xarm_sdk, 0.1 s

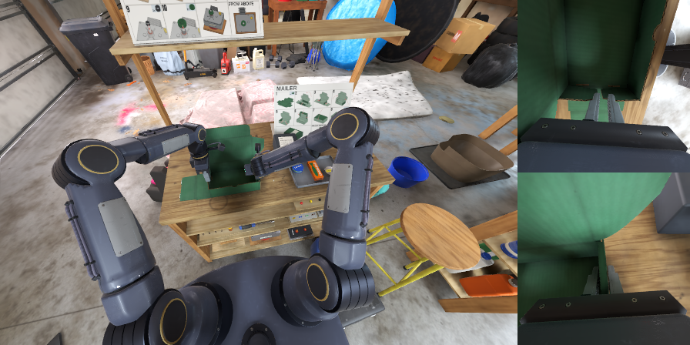R 572 -107 904, 59 0 -81, -2 -100 -1, 15. L 541 115 946, -13 0 -99, -99 0 13, 14. Base. Head -12 52. Camera 45 -15 1561, 61 -12 -78, -20 -98 0
right.set_servo_cartesian([572.0, -106.5, 903.9, -179.1, -36.0, -1.4])
right.set_gripper_position(115)
left.set_servo_cartesian([540.8, 115.2, 945.8, 172.3, 0.1, -90.3])
left.set_gripper_position(110)
base.move(0.0, 0.0, 0.0)
head.move(-11.6, 51.7)

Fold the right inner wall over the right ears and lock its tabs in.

right.set_servo_cartesian([572.5, -107.3, 895.6, -179.5, -36.2, -1.2])
left.set_servo_cartesian([539.9, 115.2, 936.8, 172.1, 0.0, -90.4])
left.set_gripper_position(122)
